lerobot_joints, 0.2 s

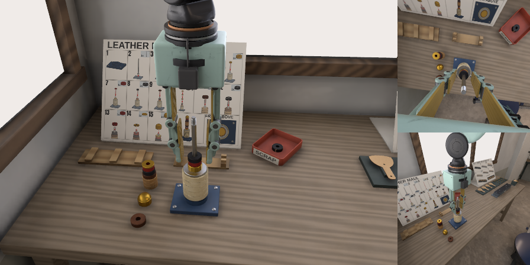R joints -48 56 78 0 46 -132, 654 692 153, 0 0 -100, -1 -100 0, 50. Torso joints 228. Camera 113 623 562, 83 9 -56, 10 -100 -2
{"j1.pos": -47.9, "j2.pos": 55.6, "j3.pos": 78.3, "j4.pos": 0.1, "j5.pos": 46.1, "j6.pos": -131.9, "grip.pos": 29, "t1.pos": 227.6}

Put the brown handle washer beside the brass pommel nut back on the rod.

{"j1.pos": -47.9, "j2.pos": 55.3, "j3.pos": 78.3, "j4.pos": 0.1, "j5.pos": 46.4, "j6.pos": -131.9, "grip.pos": 29, "t1.pos": 227.7}
